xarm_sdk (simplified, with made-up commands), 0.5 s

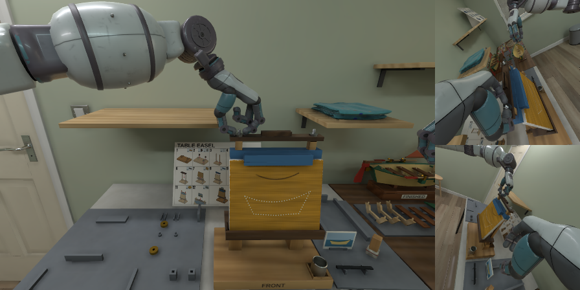R 646 -511 1206, 11 17 -98, 55 81 21, 34, tips 21 31 153, 33 85 154, 9 86 154. L 761 -57 1229, 2 3 -100, -26 97 2, 5, tips 24 -40 133, 26 -77 135, 9 -55 82. Base. Head 0 20. Camera 242 0 1389, 94 0 -34, 0 -100 0
right.set_servo_cartesian([645.8, -511.1, 1206.3, 168.0, -0.2, 145.8])
right.set_gripper_position(243)
right.move_thumb(21.5, 30.7, 153.0)
right.move_index(33.3, 84.7, 154.3)
right.move_middle(9.4, 85.5, 154.1)
left.set_servo_cartesian([761.4, -56.6, 1228.7, 178.7, 1.4, -165.2])
left.set_gripper_position(38)
left.move_thumb(24.0, -40.2, 133.1)
left.move_index(26.4, -76.9, 135.1)
left.move_middle(8.9, -54.8, 81.7)
base.move(0.0, 0.0, 0.0)
head.move(0.0, 20.1)

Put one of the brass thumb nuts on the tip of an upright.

right.set_servo_cartesian([645.6, -511.3, 1206.5, 168.0, -0.2, 145.8])
right.move_thumb(21.4, 30.8, 153.0)
right.move_index(33.3, 84.1, 154.2)
left.set_servo_cartesian([761.3, -56.5, 1228.6, 178.7, 1.4, -165.2])
left.set_gripper_position(101)
left.move_thumb(23.9, -33.7, 133.1)
left.move_index(25.4, -82.3, 135.1)
left.move_middle(8.8, -54.4, 91.6)
head.move(-0.1, 20.1)
